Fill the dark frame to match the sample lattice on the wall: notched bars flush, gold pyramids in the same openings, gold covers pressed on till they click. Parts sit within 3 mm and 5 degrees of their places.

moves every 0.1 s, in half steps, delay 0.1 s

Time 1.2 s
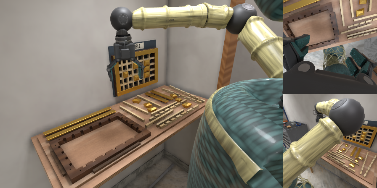C525 R479562421500600500599500516112e599508438

hold
B500500503
B500500511
B500500523
R496500498 B500500534
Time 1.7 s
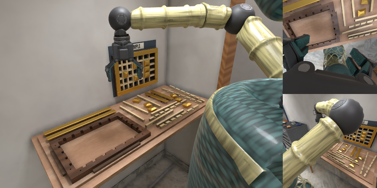C525 R475562418499600500598500520112e594508439

B500500544
R498500498 B500500554
B500500562
R498500498 B500500568
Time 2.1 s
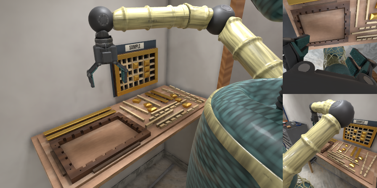C525 R460562405500600500595500533112e579508441

B500500573
B500500575
B500500576
B500500575
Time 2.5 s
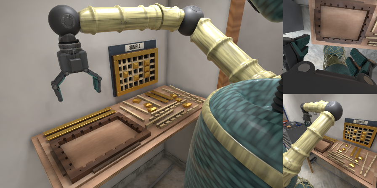C525 R438562375500600500583500555112e540507439

B500500574
B500500570
B500500565
B500500557
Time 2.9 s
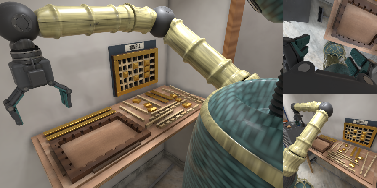C525 R426562348500600500571500571112e518507433

B500500549
B500500539
R502500502 B500500528
B500500517
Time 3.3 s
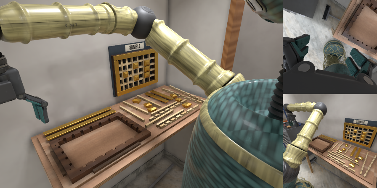C525 R421562327500600500560500580112e496507423

R502500504 B500500507
R500500502
hold
hold
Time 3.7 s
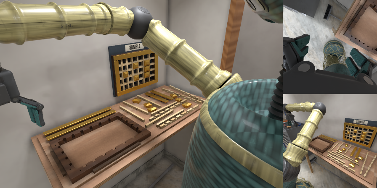C525 R421562326500600500559500581112e495508422

hold
R500500500
R496502502500502502500
R492504504500506504500
R488508504502508506500
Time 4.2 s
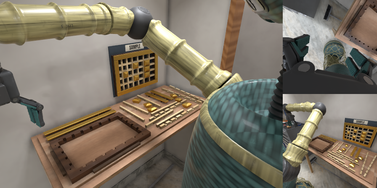C525 R420562326499600500560501580112e495508422

R482512508502512510500
R476514510502514514500e514484502
R470516516500518516500e516480500
R468516518500520518500e516482502
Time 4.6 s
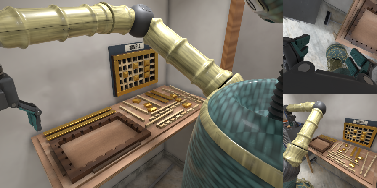C525 R415565329489599502568506573112e497505422

R462518523500522522500e518482504
R458518527500524524500e520480504
R456516531498524528500e524476502
R457516535496524530500e528472504
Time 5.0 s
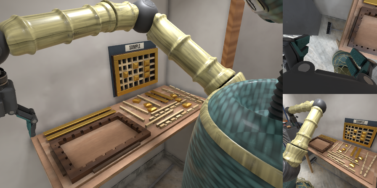C525 R406570335472596505578519560112e501500422

R455514539494524530500e528472504
R453510543492524532500e530470502
R455510545490522532500e534470501
R459506547489520534500e536468501
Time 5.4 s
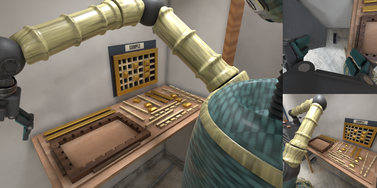C525 R396573344452587507580541544112e508494423

R465502549487518534500e538466501
R471500548484514532500e542466501
R477500550482510530500e544466499
R485500550480508526500e546466499
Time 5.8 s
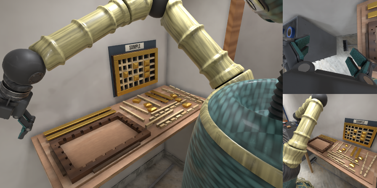C525 R389573355433574504572563529112e516487423

R495502548476506522500e546466499
R507504550476502518500e550466501
R519508554476500512500e552466501
R533516558474498506500e554466499
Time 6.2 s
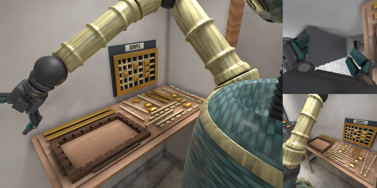C525 R390574366423564493563577514112e527480423

R549524567476496500500e560466497
R565534581478498494500e562466495
R581542593480500486500e562466489
R591548599484502480500e560466487
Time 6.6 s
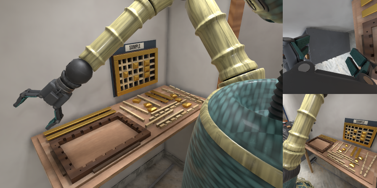C525 R402580381425563482564577503112e537475424

R600554605486504476500e554468481
R606558608490508474500e546470477
R608558612494512472500e538474473
R608558614496516470500e528476474
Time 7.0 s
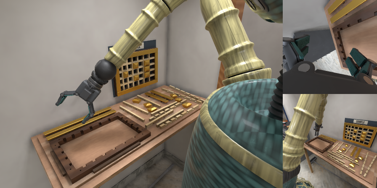C525 R428594408437575478577563491112e553469423

R610558620498520470500e520478472
R610552620500522470500e512480470
R614548618502524470500e506482470
R614540614504526472500e502482470
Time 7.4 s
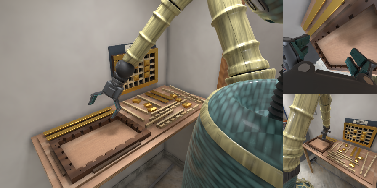C525 R450605431450585483586547479112e557466421

R616532606504526474500e500484470
R619526598504526474500e500484470
R619518588504526474500e500486472
R617512578504524476500e500488474
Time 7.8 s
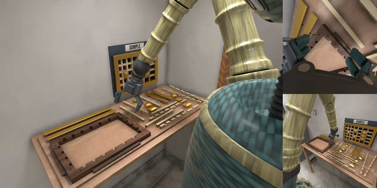C525 R481612455466594493587528459112e561463417

R617508570502524476500e498488474
R613504562502524478500e496490474
R609502554504522480500e496490476
R603498546502520480500e498490480
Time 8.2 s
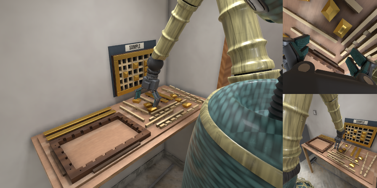C525 R507613469480598497582515444112e564461413

R597494539502520482500e498492482
R589494535502520484500e496492482
R578492527502518486500e494494484
R568492523502514488500e494494484
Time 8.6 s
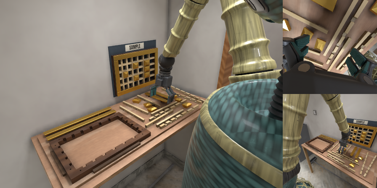C525 R526613475490600499574506434112e565460411

R560492519502512488500e494494486
R550492513502510490500e496496488
R540492509502508492500e496496490
R528494508502506494500e496498494
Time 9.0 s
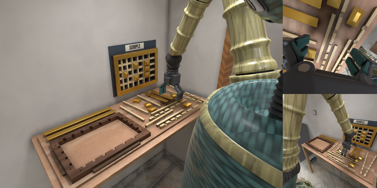C525 R540611478498600499568501426112e566459409

R520496506502504496500
R510498502500502498500
hold
hold
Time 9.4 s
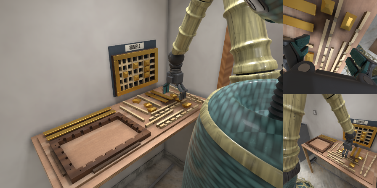C525 R543610479500600500566500425112e567458408

hold
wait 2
R498498498
hold
hold
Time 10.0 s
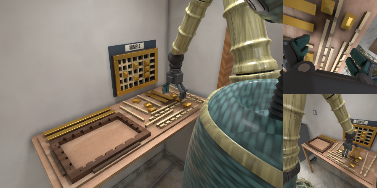C525 R543610479500600500566500425112e566458408

R498500500
hold
R500502500
R500512498
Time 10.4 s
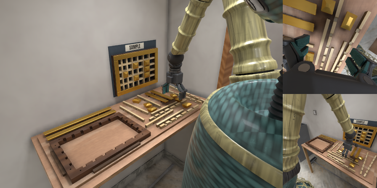C525 R543610479500600500566500425112e566458408

R500524498502500500460
R500538500502502498460
R500542500500502498460
R498536500500500500460
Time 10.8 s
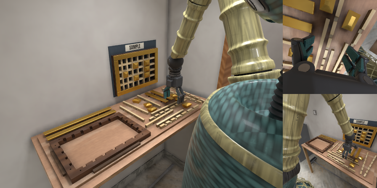C525 R543618479501600500566500425072e562461414

R500522500500500500460
R502512498500500500460
R500506498502500500460
hold
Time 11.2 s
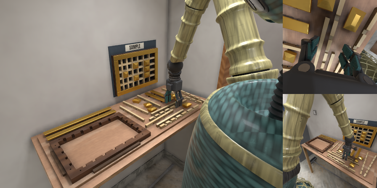C525 R543622479501600500566500425072e562463416

R498500500500500500460
R500500500500500500460
hold
hold
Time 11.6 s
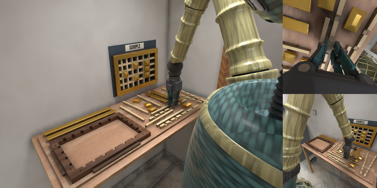C525 R543622479501600501566500425014e561463417

hold
R500504504498498500500
R500510506
R500512504
R500510502
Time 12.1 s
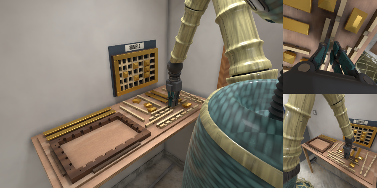C525 R543623480501600500566499425014e561464418

R500508500
R500510498
R500510498
R500508500
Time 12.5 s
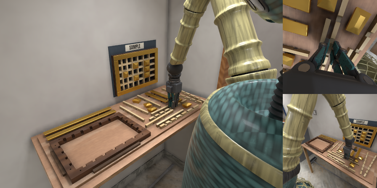C525 R543625480501600500566499425014e561465420

R500506500
R500506498
hold
hold
